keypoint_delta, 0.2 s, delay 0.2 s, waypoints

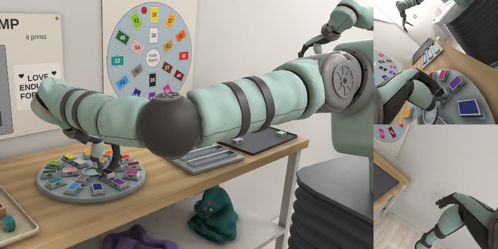R 434 190 1299, 0 100 0, -55 0 84, 81, tips 13 -10 103, 18 89 104, 3 90 105. L -157 364 758, 3 100 3, -66 4 -75, 14, tips 12 -26 104, 17 -52 105, 3 -53 105. Base. Camera 1199, 2 31 95, 100 -5 0

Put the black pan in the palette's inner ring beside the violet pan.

R500500500500500500500500500 L500500500509499510490500489t502486496i500509497m500504498 B500500499
